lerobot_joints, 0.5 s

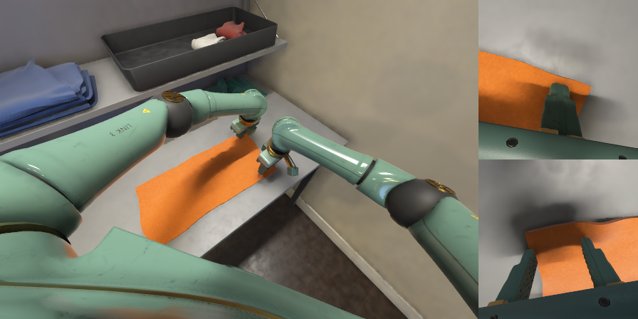R joints 67 7 -82 73 86 -90 35, 504 27 27, 10 14 -98, -83 55 0, 54. L joints 82 5 -107 37 99 -80 -60, 636 169 18, 17 25 -95, 83 -55 1, 0. Torso joints 340. Base. Head 17 54. Camera 135 21 566, 56 17 -81, 30 -96 0
{"right_j1.pos": 67.4, "right_j2.pos": 7.0, "right_j3.pos": -81.6, "right_j4.pos": 72.7, "right_j5.pos": 85.7, "right_j6.pos": -90.0, "right_j7.pos": 35.0, "right_grip.pos": 49, "left_j1.pos": 81.6, "left_j2.pos": 4.9, "left_j3.pos": -107.5, "left_j4.pos": 37.4, "left_j5.pos": 99.1, "left_j6.pos": -79.6, "left_j7.pos": -59.5, "left_grip.pos": 0, "t1.pos": 339.6, "forward.pos": 0.0, "left.pos": 0.0, "turn_left.pos": 0.0, "pan.pos": 17.2, "tilt.pos": 54.3}

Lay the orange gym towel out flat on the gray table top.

{"right_j1.pos": 67.4, "right_j2.pos": 7.0, "right_j3.pos": -81.6, "right_j4.pos": 72.6, "right_j5.pos": 85.8, "right_j6.pos": -89.9, "right_j7.pos": 34.9, "right_grip.pos": 49, "left_j1.pos": 79.0, "left_j2.pos": -3.3, "left_j3.pos": -105.1, "left_j4.pos": 20.5, "left_j5.pos": 100.2, "left_j6.pos": -78.4, "left_j7.pos": -69.0, "left_grip.pos": 0, "t1.pos": 339.6, "forward.pos": -0.1, "left.pos": 0.1, "turn_left.pos": 0.0, "pan.pos": 17.2, "tilt.pos": 54.3}
